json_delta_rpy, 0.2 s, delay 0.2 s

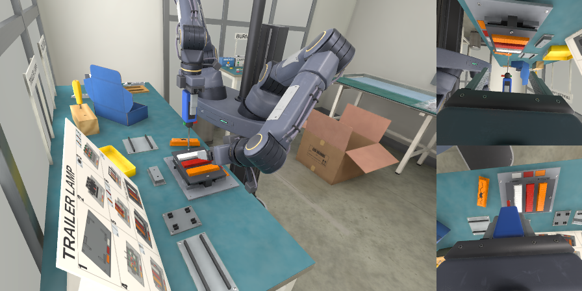R 393 80 216, 0 0 -100, 30 95 0, 42. L 455 273 159, -26 -83 -50, 95 -31 1, 90. Base. Camera 912 661 525, -66 -56 -50, -68 72 10

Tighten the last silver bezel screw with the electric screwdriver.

{"right": {"position": {"x": -0.8, "y": 1.0, "z": -7.2}, "grip": 0.29}}
